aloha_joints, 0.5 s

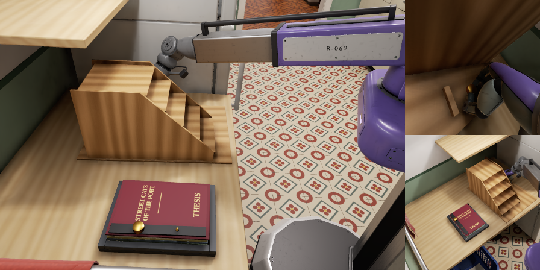R joints 4 76 226 38 -64 -77, 772 55 3, -2 2 -100, 51 86 0, 4, tips 18 29 104, 18 64 105, 7 34 77, -8 30 70, -17 31 62. Torso joints 699. Base. Camera 288 774 576, 29 -73 -62, -92 -40 4
[0.076, 1.320, 0.226, 0.662, -1.115, -1.336, 0.05, 0.018, 0.029, 0.104, 0.018, 0.064, 0.105, 0.007, 0.034, 0.077, -0.008, 0.030, 0.070, -0.017, 0.031, 0.062, 0.699, 0.000, 0.000, 0.000]

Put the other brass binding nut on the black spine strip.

[0.078, 1.319, 0.223, 0.654, -1.101, -1.361, 0.08, 0.018, 0.027, 0.104, 0.018, 0.066, 0.105, 0.007, 0.034, 0.076, -0.009, 0.030, 0.069, -0.018, 0.031, 0.062, 0.699, 0.000, 0.000, 0.000]
